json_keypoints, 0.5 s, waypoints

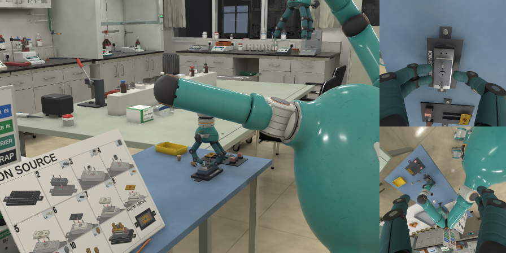R 283 64 507, -3 26 -97, -99 -14 -1, 126, tips 0 -75 146, 12 74 147, -12 74 147. L 395 325 37, -5 0 -100, 77 64 -4, 36, tips 0 27 130, 12 -26 131, -12 -26 131. Base. Camera -1019 911 567, 91 -33 -24, -35 -94 -1
{"right": {"points": [286.6, 32.9, 623.0, 355.5, 74.4, 507.8, 211.0, 53.2, 506.4], "thumb": [0.0, -74.9, 145.6], "index": [11.5, 73.6, 146.7], "middle": [-11.5, 73.7, 146.7]}, "left": {"points": [400.6, 325.0, 156.9, 416.1, 342.4, 35.9, 373.3, 307.0, 38.1], "thumb": [0.0, 26.9, 129.6], "index": [11.5, -25.8, 131.1], "middle": [-11.5, -25.8, 130.9]}, "base": [0.0, 0.0, 0.000]}

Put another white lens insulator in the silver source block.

{"right": {"points": [286.9, 32.3, 622.1, 355.8, 73.7, 506.9, 211.3, 52.6, 505.4], "middle": [-11.5, 73.6, 146.8]}, "left": {"points": [394.7, 337.8, 206.9, 410.1, 355.2, 86.0, 367.5, 319.9, 88.1], "thumb": [0.0, 26.8, 129.6], "index": [11.5, -25.3, 131.0], "middle": [-11.5, -25.3, 130.8]}}
